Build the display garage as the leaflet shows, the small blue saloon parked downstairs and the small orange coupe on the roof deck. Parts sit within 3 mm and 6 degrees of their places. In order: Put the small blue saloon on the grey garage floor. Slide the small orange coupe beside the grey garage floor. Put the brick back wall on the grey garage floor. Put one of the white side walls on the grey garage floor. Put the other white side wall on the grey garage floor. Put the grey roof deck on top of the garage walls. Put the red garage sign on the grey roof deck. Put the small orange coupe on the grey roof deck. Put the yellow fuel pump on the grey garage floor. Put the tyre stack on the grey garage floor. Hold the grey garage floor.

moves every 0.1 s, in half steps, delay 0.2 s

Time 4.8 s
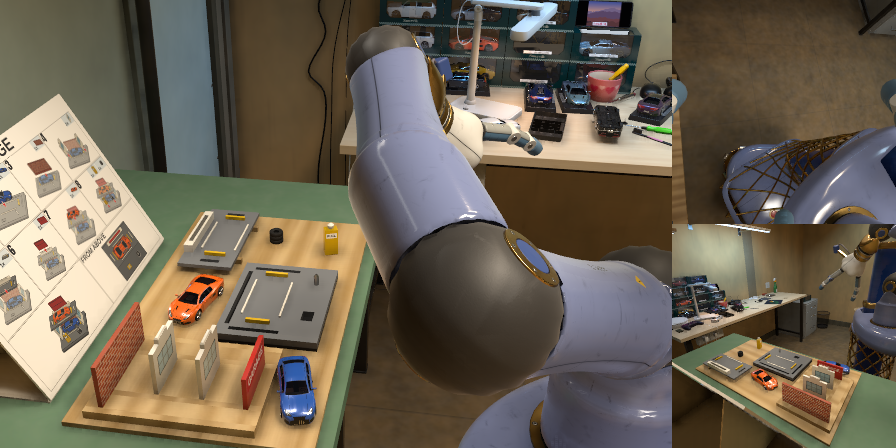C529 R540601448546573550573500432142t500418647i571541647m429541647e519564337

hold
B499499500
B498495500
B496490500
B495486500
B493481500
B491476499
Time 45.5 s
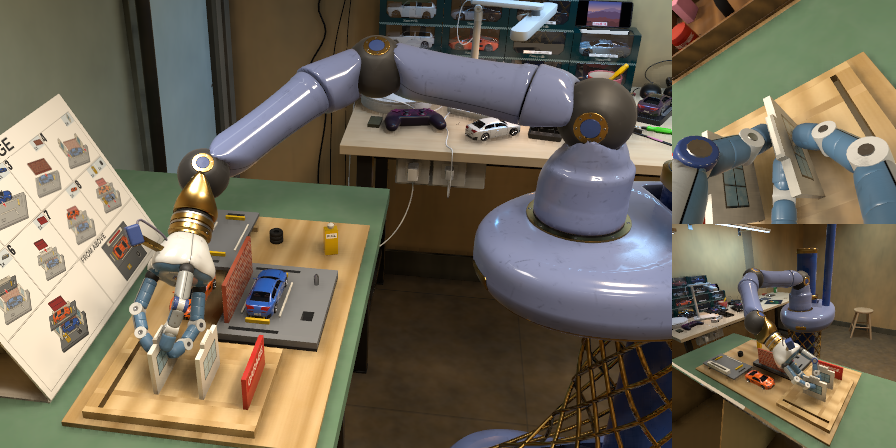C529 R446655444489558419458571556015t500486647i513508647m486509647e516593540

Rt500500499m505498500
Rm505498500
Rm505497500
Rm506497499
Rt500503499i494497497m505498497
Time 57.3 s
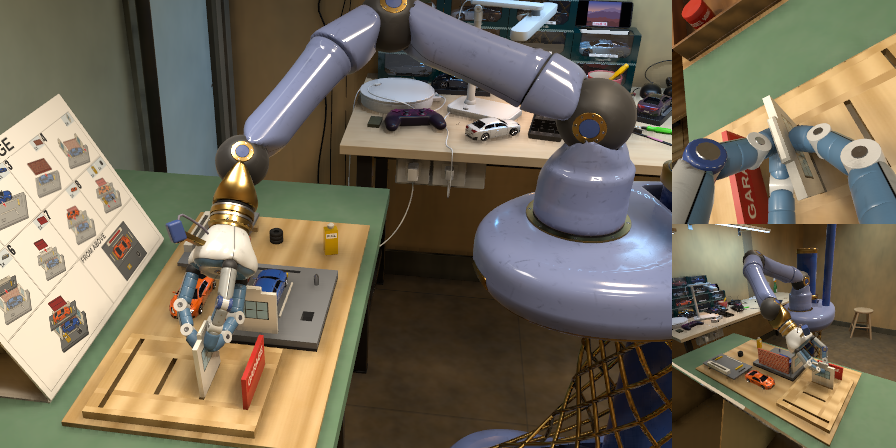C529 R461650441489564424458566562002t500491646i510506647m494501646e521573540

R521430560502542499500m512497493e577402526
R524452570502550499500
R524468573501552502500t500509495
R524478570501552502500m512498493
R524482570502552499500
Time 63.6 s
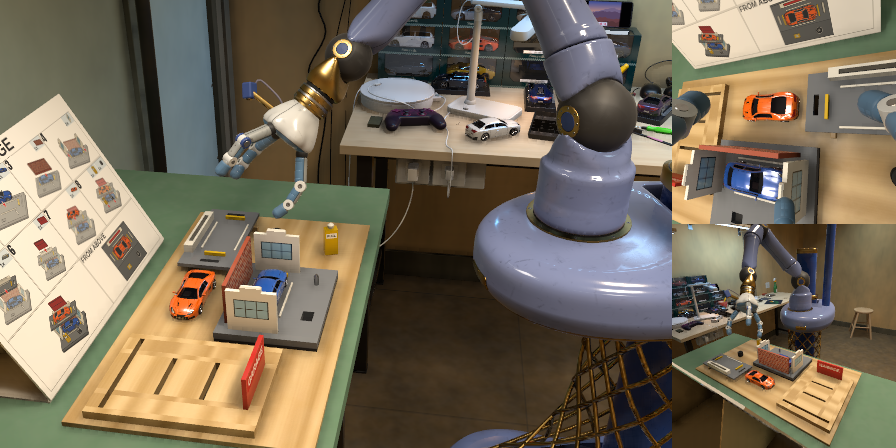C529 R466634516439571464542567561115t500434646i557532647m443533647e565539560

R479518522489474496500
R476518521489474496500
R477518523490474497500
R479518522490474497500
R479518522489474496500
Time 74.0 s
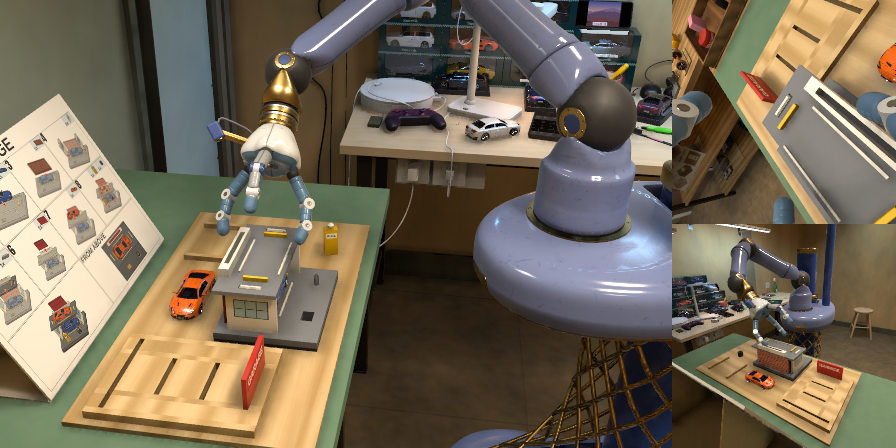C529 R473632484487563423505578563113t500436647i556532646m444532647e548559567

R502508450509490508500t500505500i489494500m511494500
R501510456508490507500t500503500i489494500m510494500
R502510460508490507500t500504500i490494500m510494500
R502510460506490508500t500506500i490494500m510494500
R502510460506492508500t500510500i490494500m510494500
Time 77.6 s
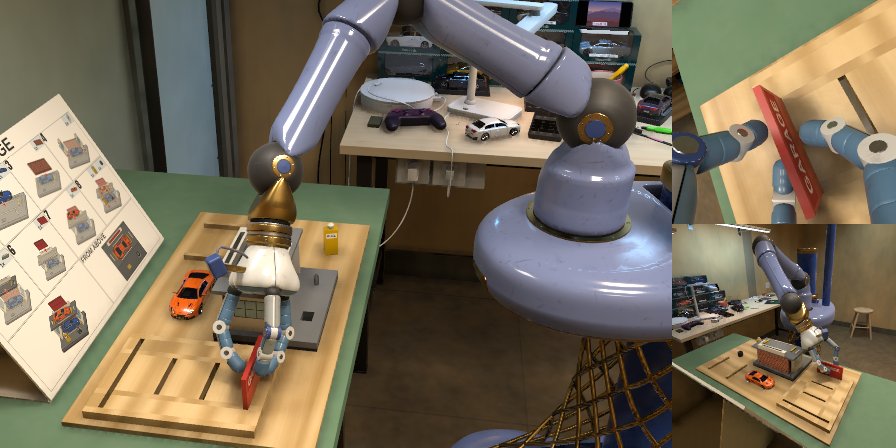C529 R476659439493580441460552576028t500478647i519511646m481511647e523561528

Rt500505500i496498500m504497500
Rt500505500
Rt500505500i496498500m504497500
Rt500505500i496497500m505498500
Rt500505500i496497500m505498500
Rt500505500i496497500m505498500
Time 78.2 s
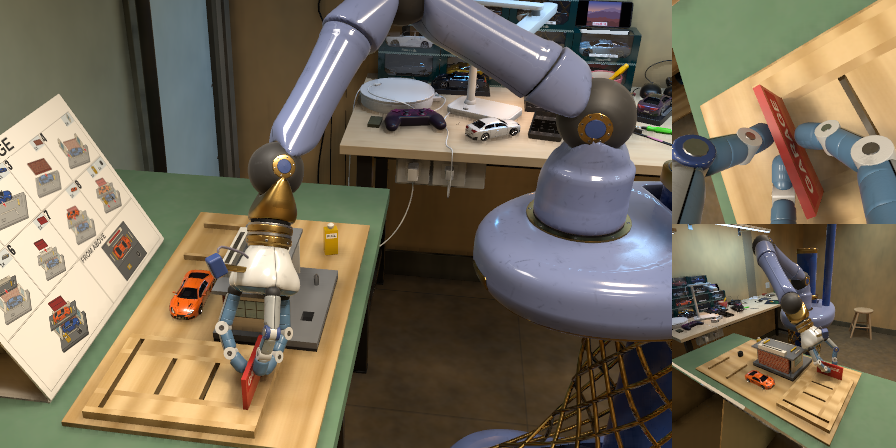C529 R476659439493580441460552576017t500484647i515509647m485508647e523561528

Rt500505500i496498500m505497500
Rt500501500i500500499m505497500
Ri500500499m505497499
Rt500501499i498499499
Rt500506498i492495497m506497496
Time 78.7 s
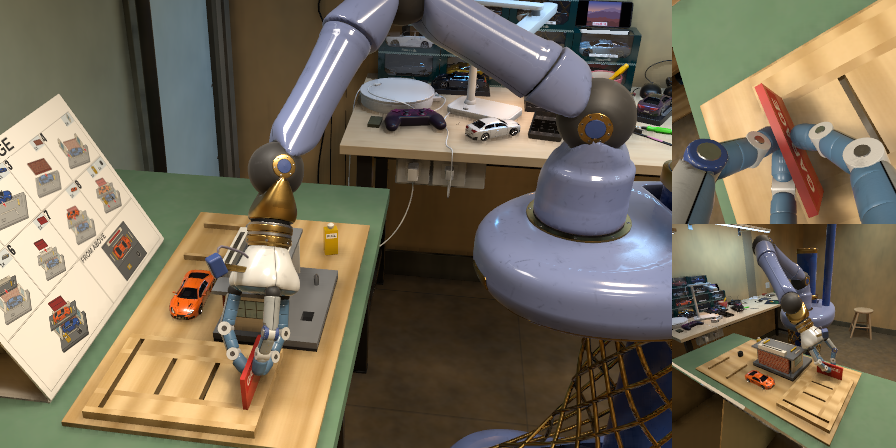C529 R476659439493580441460552576008t500489647i513507647m491505647e523561528

Rt500510496i487492494m511495493
Rt500511495i484491491m514493491
Ri484491491
hold
Rt500510495m512494492
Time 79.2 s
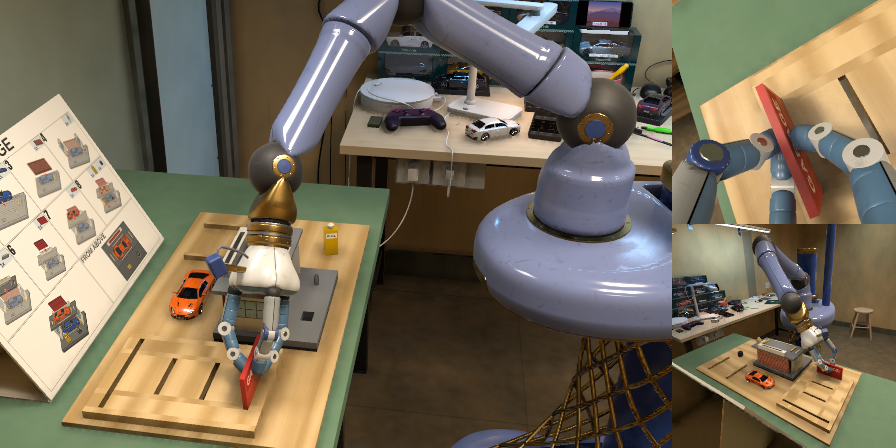C529 R476659439493580441460552576002t500492646i511507647m494502646e523561528

hold
Rm513494492
R500496500
R501478502e508490507
R501456502e515478509
R499430506e526462510
R495412514e534454514
R492404529500500500500e541456524
R492410545e540462532
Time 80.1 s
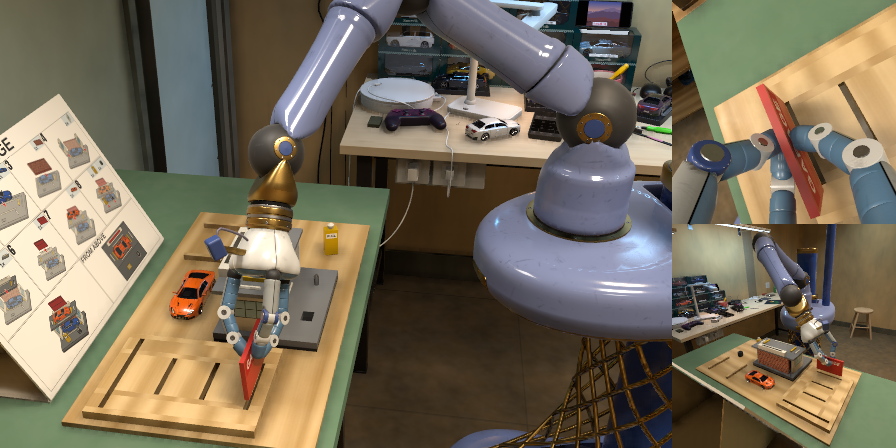C529 R476651440492580441460552576002t500493646i511507647m494502646e526556529

R486426564501500502500e538472542
R483442579500498503500e534482550
R480464592e529496553
R478480598e525504554
R476490602501500502500e522510554
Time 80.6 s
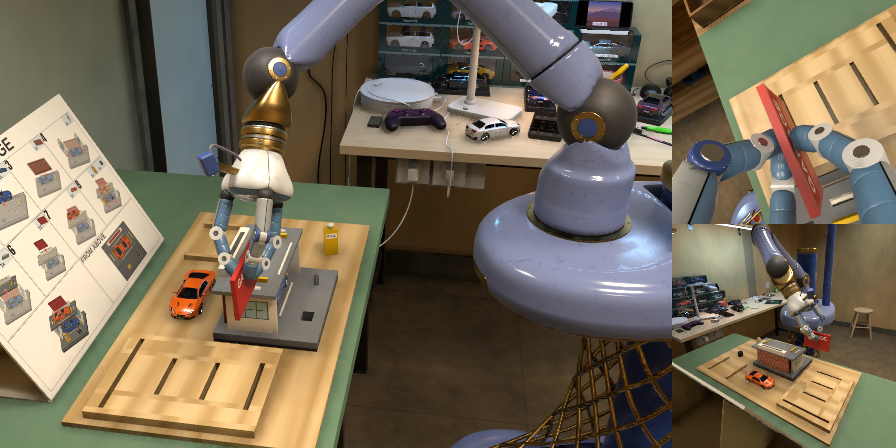C529 R473629453491581442459551576002t500493646i511507647m494502646e537547538

R478496601
R479500600500500503500
R480506592
R488520565501498502500
R493528536
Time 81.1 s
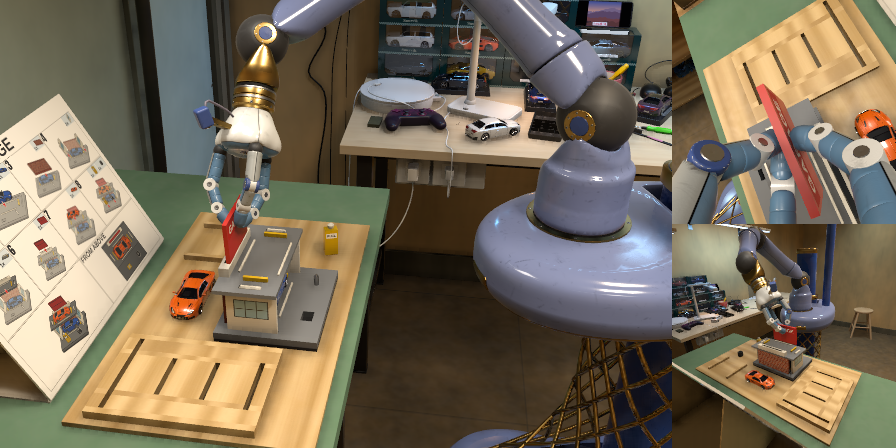C529 R467626479489580441458550576002t500493646i511507647m494502646e542549551

R497522512
hold
hold
hold
R500508500500502503500
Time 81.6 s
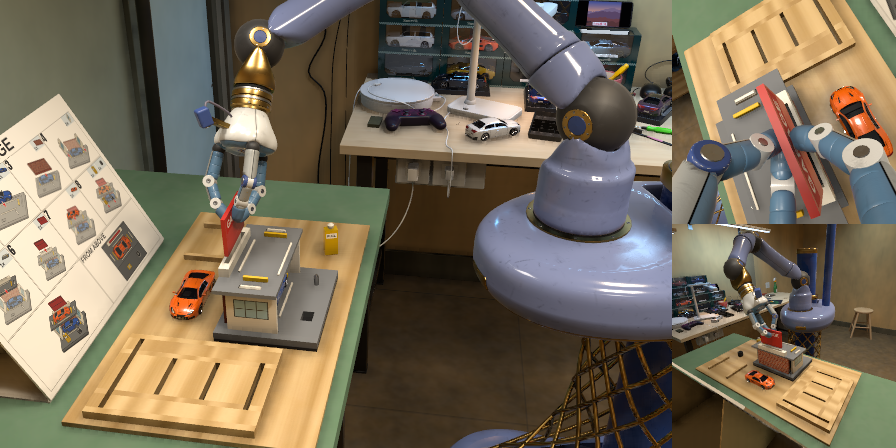C529 R465631488489580441457550576002t500493646i511507647m494502646e542553556

R503514500499504506500
R503518500
R500518500500500503500
R500520500
R500518500
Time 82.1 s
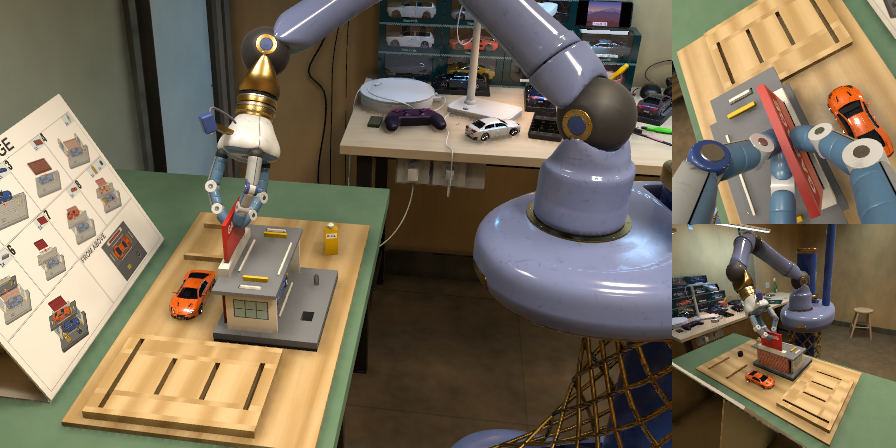C529 R465634488486580441457549576002t500493646i511507647m494502646e543553556

R500510500
R500504500
Re501506507
hold
hold
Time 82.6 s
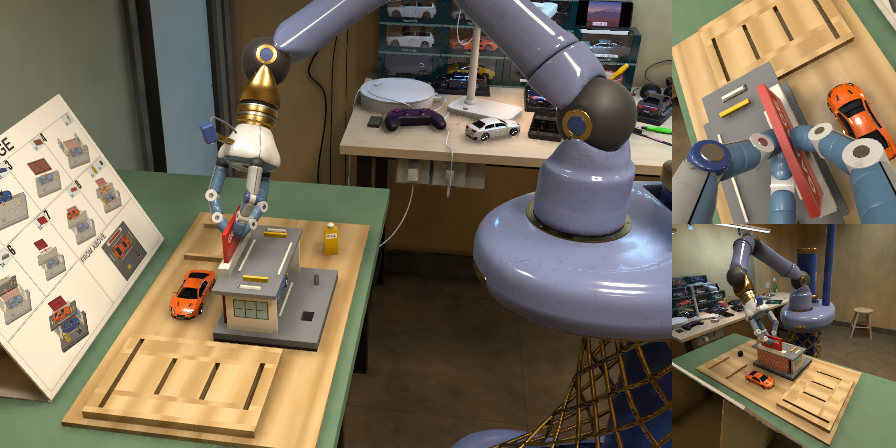C529 R465637488486580441457549576002t500493646i511507647m494502646e542555557

Rt500507496i489493493m510495494
Rt500502499i496497498m503498498
Rt500499500i501500500m499500500
Rt500499500i501501500m499501500
Rt500498500i501501500m499501500
Rt500498500i501501500m498501500
Rt500494500i504503500m494504500
Rt500490500i508504499m489507500
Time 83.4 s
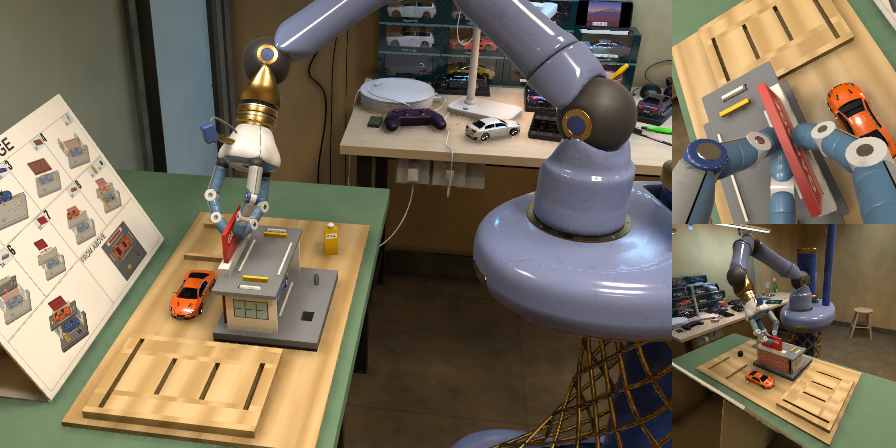C529 R465637488486580441457549576007t500490646i514508647m492503646e542555558

Rt500491500i506503499m491506500
Ri502501499
Rm498502501
Rt500499500
Ri499499500
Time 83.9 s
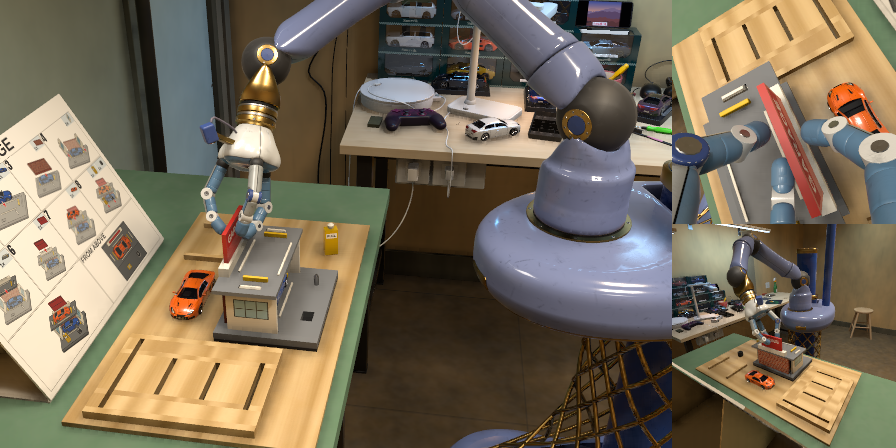C529 R465637488486580441457549576026t500480646i519511646m482509646e542555558

hold
hold
R500476500t500494500i505503500m495503500
R497450500502500499500t500488500i510506500m490506500
R490426500512500496500t500484500i514508500m486509500
R480420500523500490500t500483500i516509500m484510500
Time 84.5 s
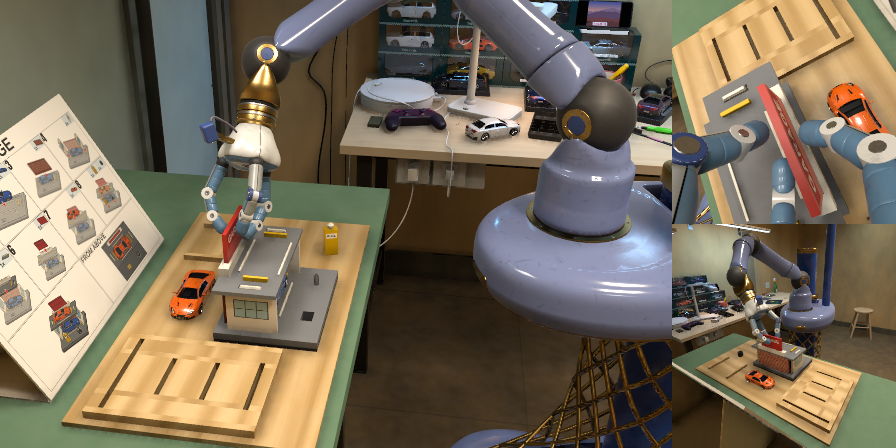C529 R465636488486580441457549576028t500478646i519511646m481511647e543554558

R466446499537498486500t500485500i514508500m486509500
R457486500548498480500t500490500
R452522500552500479500
R452548500554500481500
R457572500550500483500m499500500e421574405
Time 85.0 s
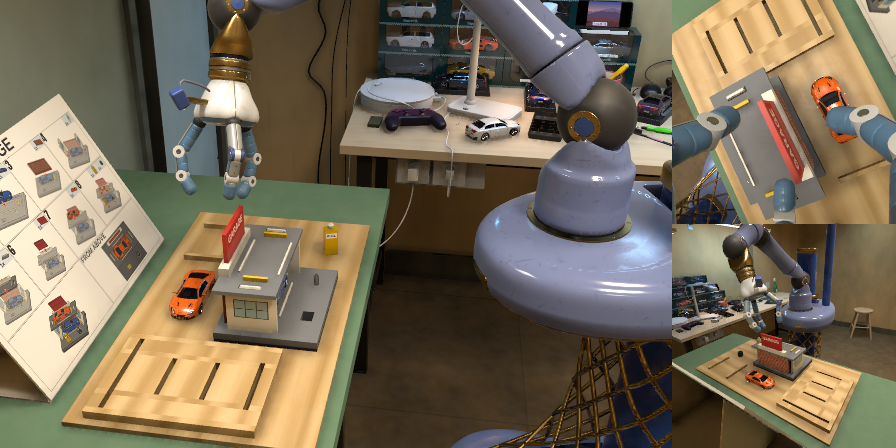C529 R459622490495592462460533586073t500455647i538522646m462523647e537548540

R462592500545500486500e431588415
R473606501534500489500e445586433
R484606500523500494500
R493588501
R497564500
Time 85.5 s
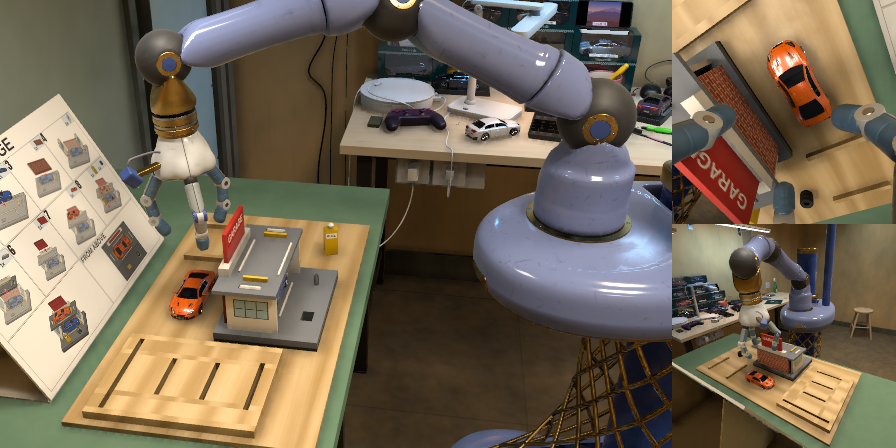C529 R449641491510600500463503593077t500453647i540523646m460523647e519567518

R500534500
hold
hold
hold
R500514500502498499500
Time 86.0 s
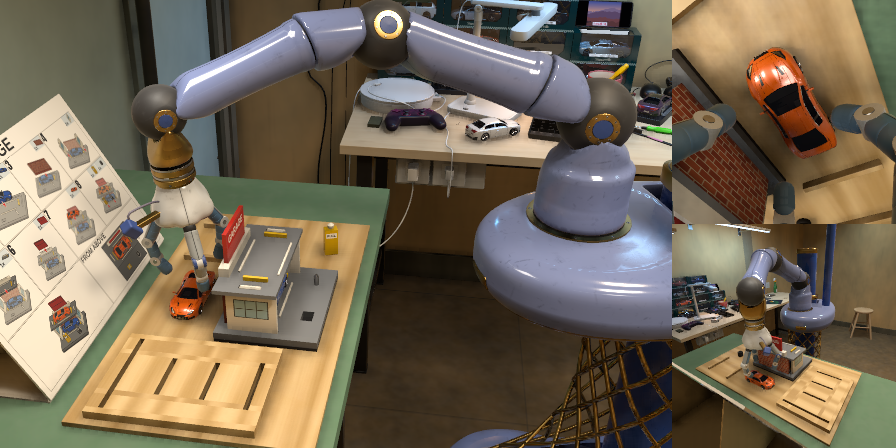C529 R448655491510599505463499593077t500453647i540523646m460523647e516573515

R500528500
R500536500
R501536502
R500532500
R500528500
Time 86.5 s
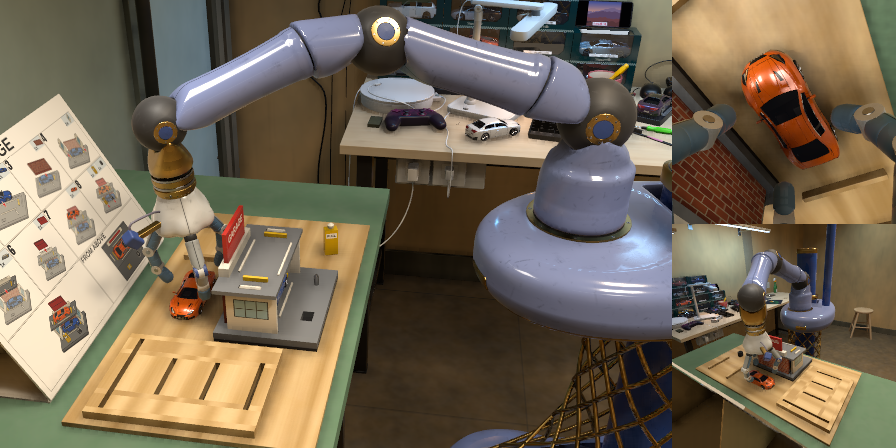C529 R448660491511599506462498592077t500453647i540523646m460523647e515576515

R500516500
hold
hold
hold
hold
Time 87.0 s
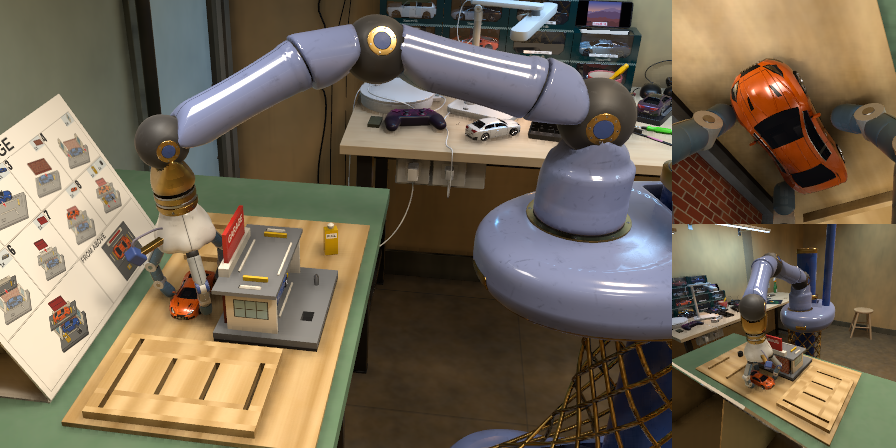C529 R448666491511599506462498592077t500453647i540523646m460523647e514579515

Rt500506500i495497500m505497500
Rt500511500i490495500m510494500
R500500500t500503500i496498500m504498499
Rt500504499i493496499m507496498
Rt500503499i493496498m507497498
Rt500507499i490494498m510495498
hold
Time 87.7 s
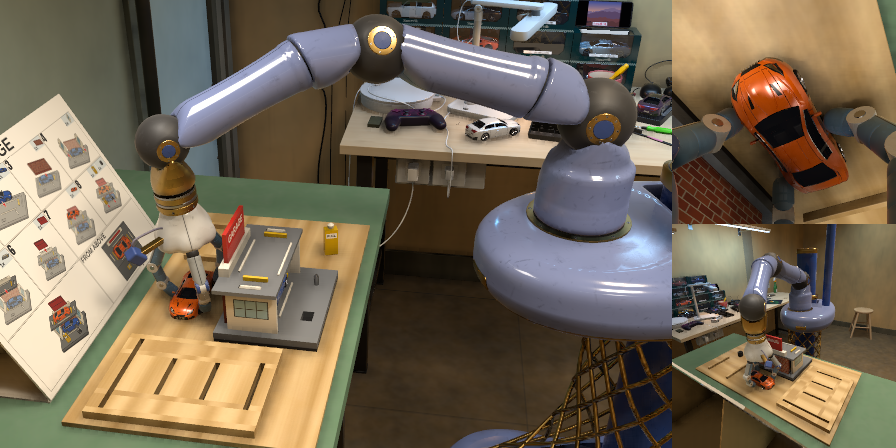C529 R448666491511599506462498592065t500459647i535520646m465520646e514578515

Rm508498499
hold
Ri490496498m508500499
Rm508501499
R500486500
R500464500
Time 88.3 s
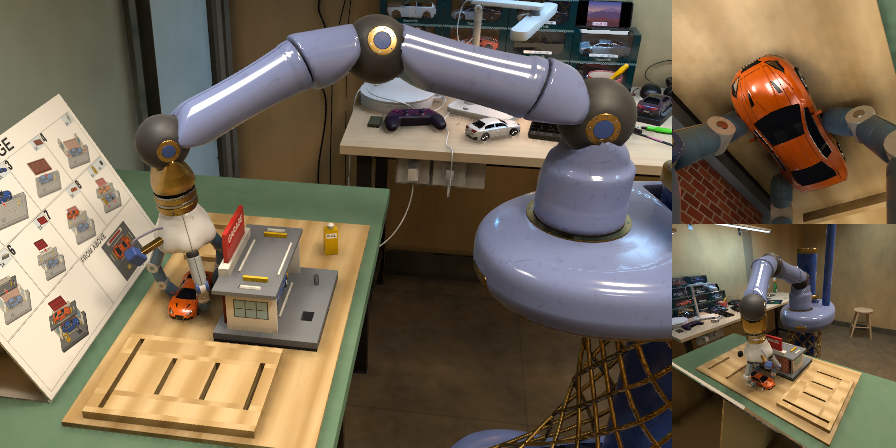C529 R448666491511599506462498592059t500464646i535519646m467516646e514578515

R500436500
R500410500m508501498e512466503
R500394500500498500500
R501388502500494500500
R506394498500484500500
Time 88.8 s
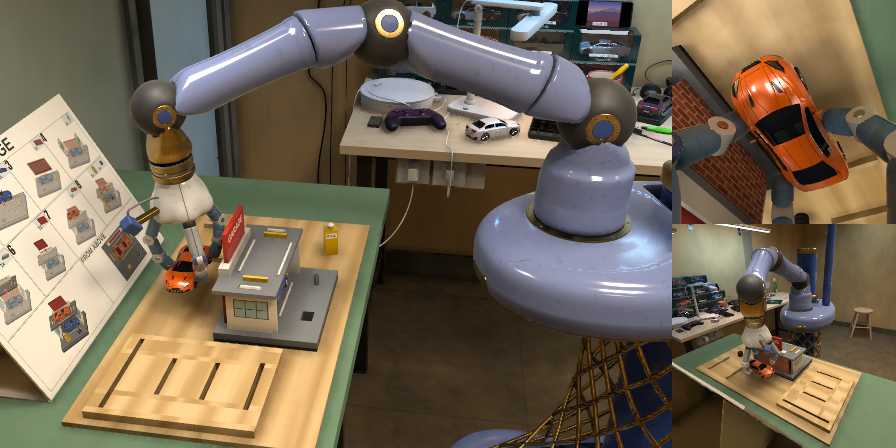C529 R448651491510599506461498592059t500464646i535520646m468517646e516573515

R510406497502468499500m508501499
R513426497502454499500t500502499i489496498
R516448498502450499500
R518464496502450499500t500503499i490495498m506497499
R518472496502450499500e513476510
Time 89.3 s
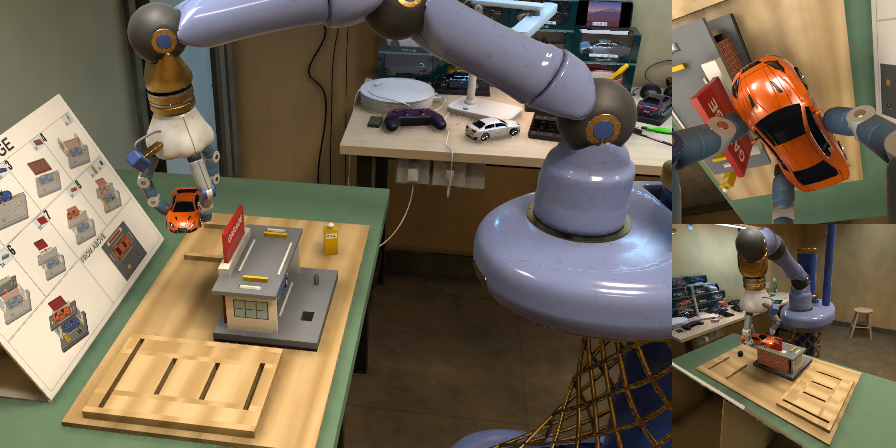C529 R450627491508599509439498579059t500464646i536520647m468518646e521562514

R515478496502450499500e513480513
R515482496502450499500m507499499e513480513
R516486498502450499500m507500499
R518490496502450499500
R516492495502450499500m507501499
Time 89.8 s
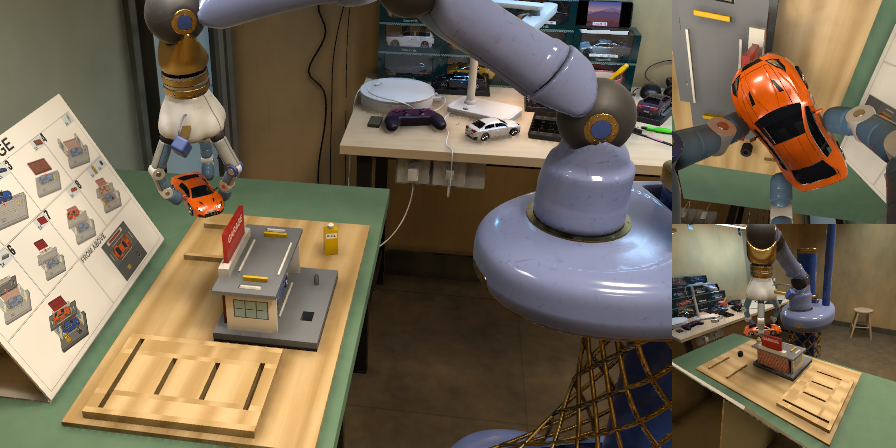C529 R454621490504599513410498543058t500465646i536519647m468516646e525555516

R515494496502450499500
R516496498500450500500
R516496498500450500500
R518496496502450499500e516486520
R516498498502450499500e514488522
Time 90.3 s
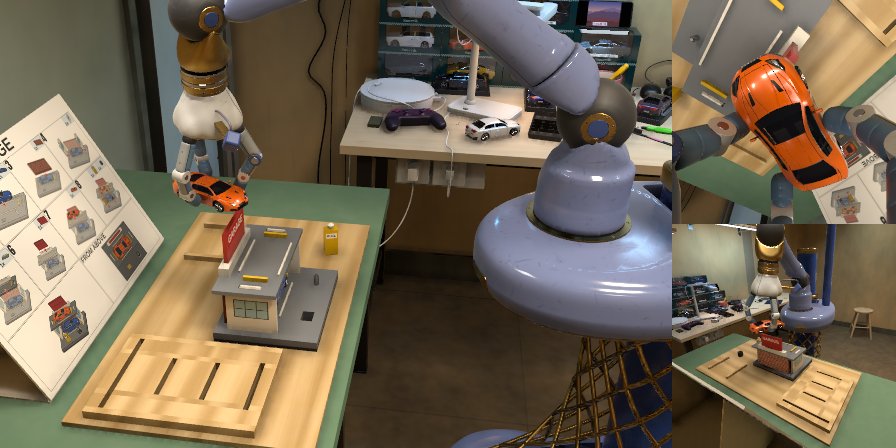C529 R458619489498599514400498498058t500465646i536519647m468516646e530550520

R516500498502452499500e514488522
R516500498500452500500m508501499e514488522
R516502498500450500500t500502500e514490522
R516502498500450500500m508501498e514492522
R516502498502450499500
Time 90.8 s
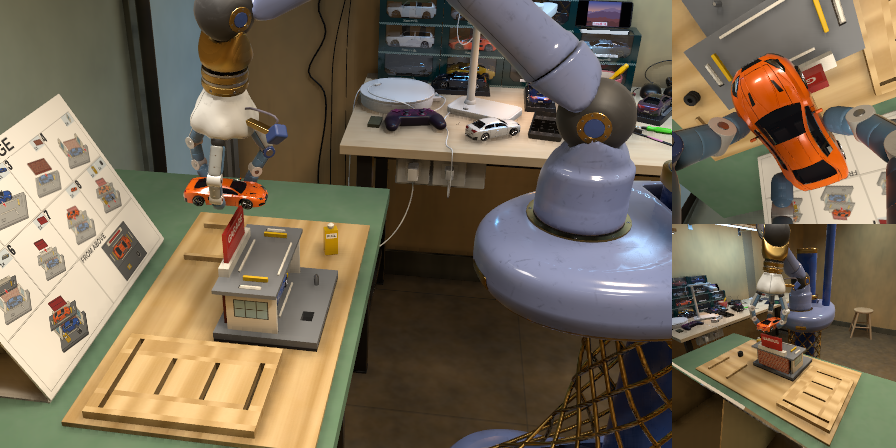C529 R462619489492599513411498454058t500465646i536519647m469517646e534546526

R516502498502450499500
R515504496500450500500
R516504498500450500500m507501499
R516504498502450499500
R516506498502450499500e505504526
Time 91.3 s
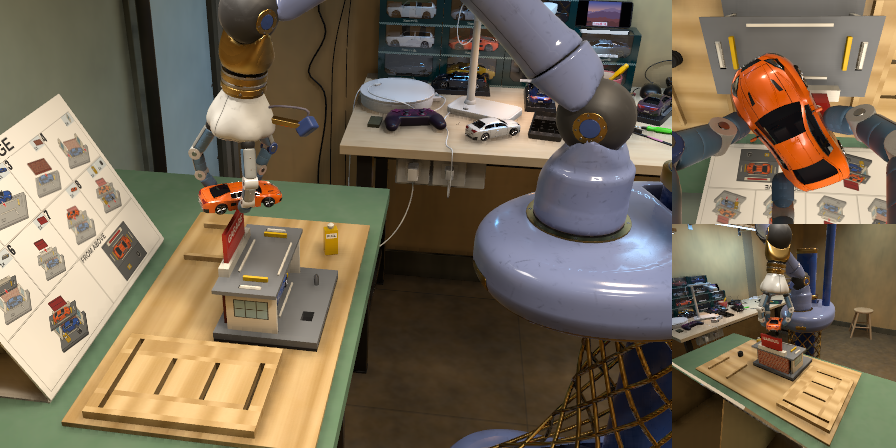C529 R466620488487599508441499419058t500465646i536519647m469517646e538544531

R516508498502450499500e505506529
R516508498500450500500e505506529
R516508498500450500500e505508526
R514512499502450499500i489496498e503510526
R514514499502450499500e500512526
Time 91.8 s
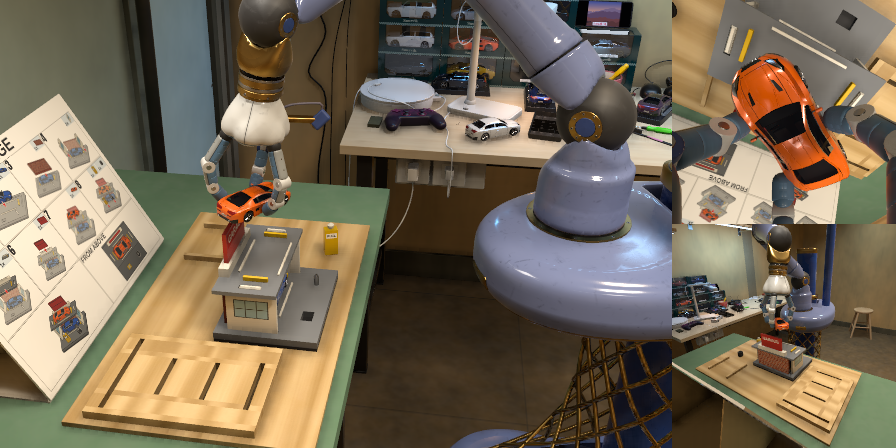C529 R470622487484599503484500401058t500465646i536519647m469517646e540544538

R515516496500450500500e498514527
R515530496500452500500e495520526
R513550497502460499500e487526523
R509560498502472499500t500501500e484528518
R504558499500486500500
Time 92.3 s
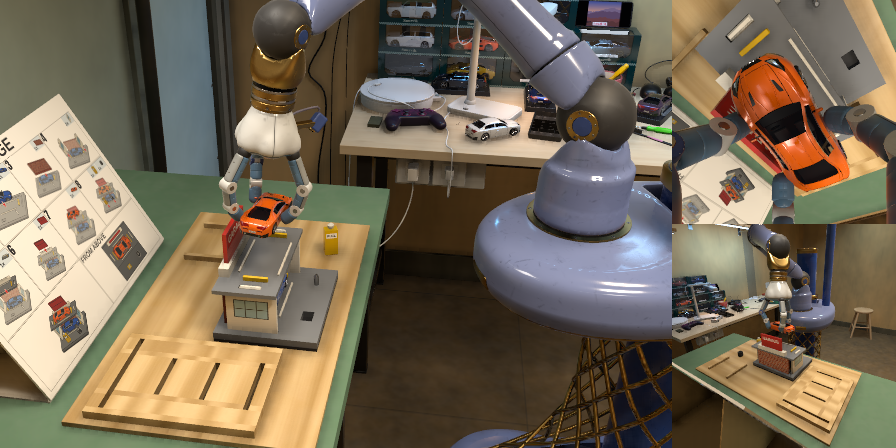C529 R474628486485599497528501404058t500465646i536519647m469517646e540548544

R503542500
hold
R500504500t500501499
hold
hold
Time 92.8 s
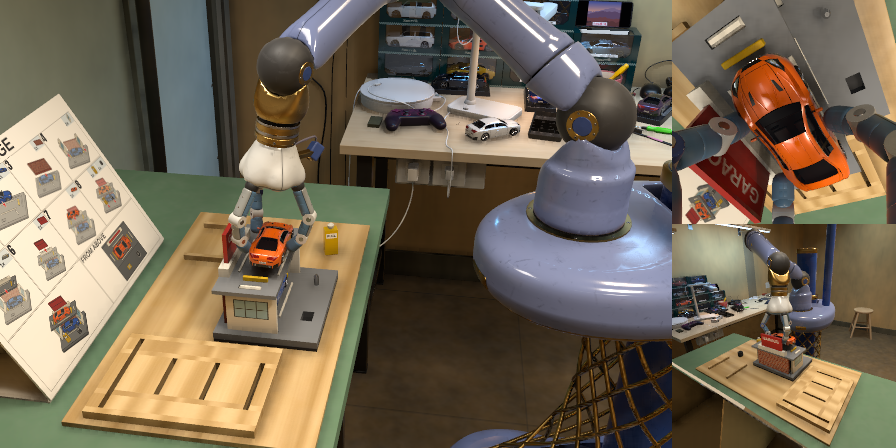C529 R475639486486599496537502407058t500465646i536519647m469517646e536553547

R494504502501502502500
R487512503501504502500
R488516501
R494516502m507501499
R498510501
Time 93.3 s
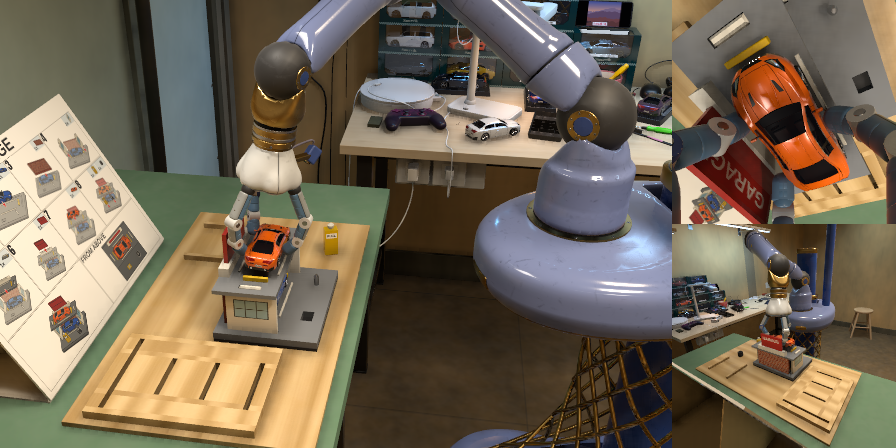C529 R473641486485599497536502407058t500465645i536519647m469517646e535553546

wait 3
Ri494498499m504501499
Rt500501500i499500500m501500500
Rt500499500i501500500m499501500
Rt500498500i501501500m498501500
Rt500497500i502501500m498502500
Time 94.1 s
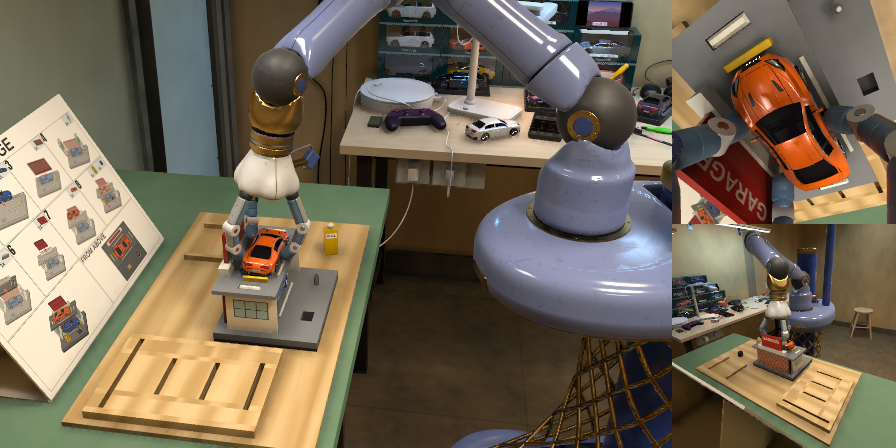C529 R473643486485599497535502407059t500465645i537520647m468517646e534554546

Rt500497500i503502500m498502500
Rt500496500i504503500m497502500
hold
Rt500497500i500501500m497502500
Rt500497501i498500500
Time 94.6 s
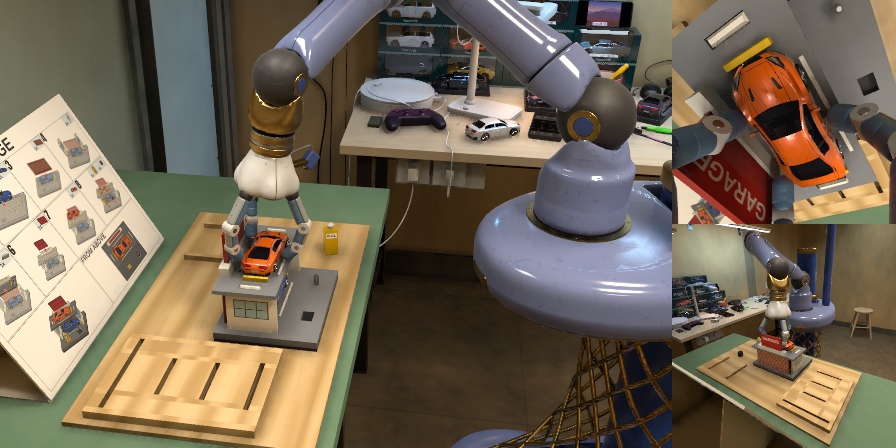C529 R473643486485599497535502407066t500461645i539521647m466519646e534554546

R502492499m498502500
R503476500
R503466500
R503464500i499500500
R500474500
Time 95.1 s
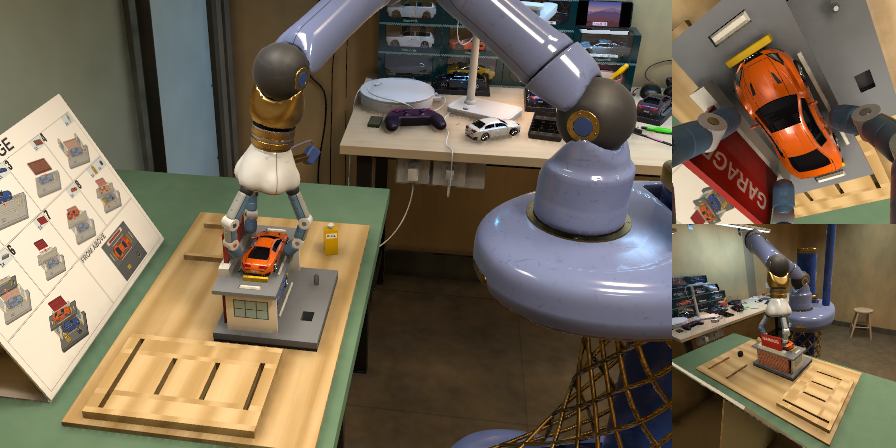C529 R473640486485599496535502407071t500457646i539522647m463521646e535553546

R500486500
hold
hold
hold
R507484505503496500500t500505500i495497500m504498500
R513470513506490498500t500511500i490494500m509495500e513492507
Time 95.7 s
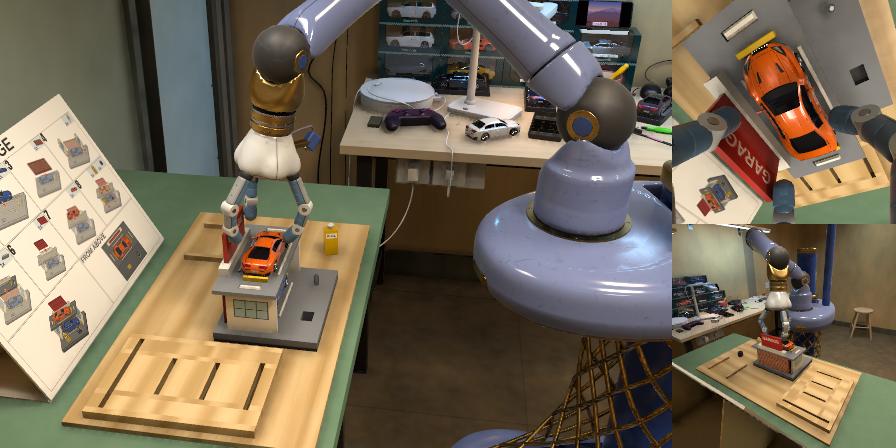C529 R473635486485599497535502407071t500457646i538522647m462521646e537551545

R527480532513478495500t500512500i489494500m510494500e515494516
R539504553520464490500t500512500i489494500m510494500
R545516564526456487500t500505500i495497500m504498500
R546520566527454486500t500504500i496497500m504498500
R548520564527454486500i498498499m502499500
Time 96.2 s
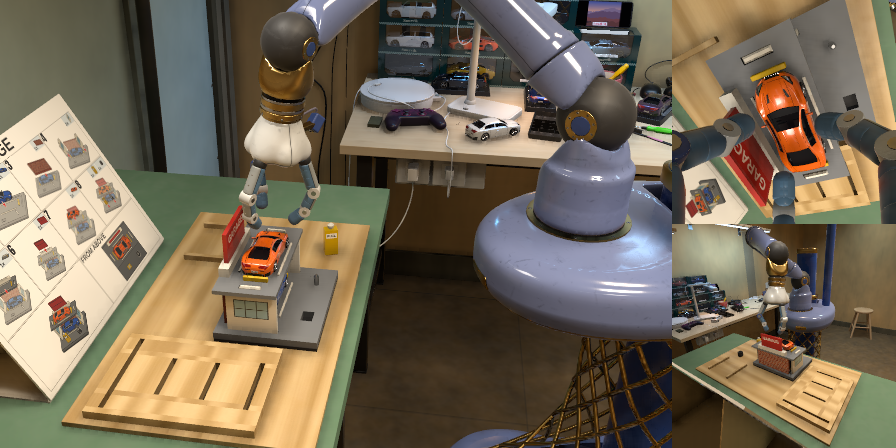C529 R478632493488599503550509414048t500469646i528516647m472516646e540549549

R549522566527454486500t500507498i491495497m508495498
R549524566529456488500t500501500i499500500m502499500
R545530564529456488500t500504499i494497499m505497499e514498515
R545546561527458486500t500497501i503502501m498501501e507508515
R540560555524462489500e497514512
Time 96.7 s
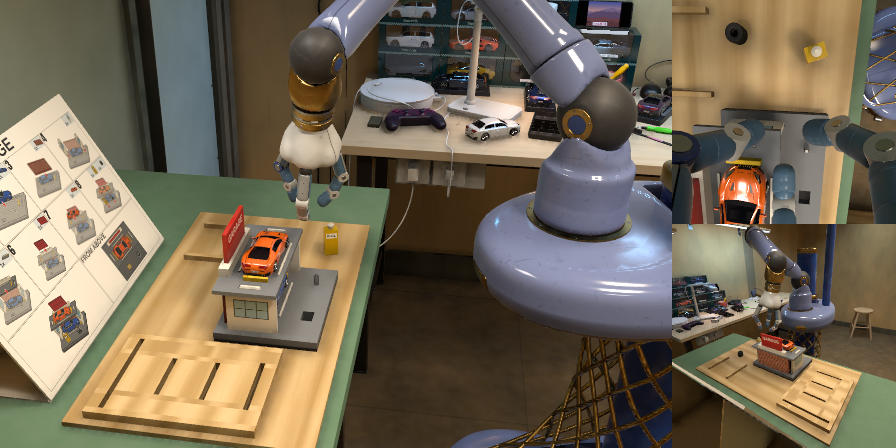C529 R491638511494597523581519445032t500476645i520512645m479512645e546547553

R526560533515476493500
R511548514508490497500
R504528505
hold
hold
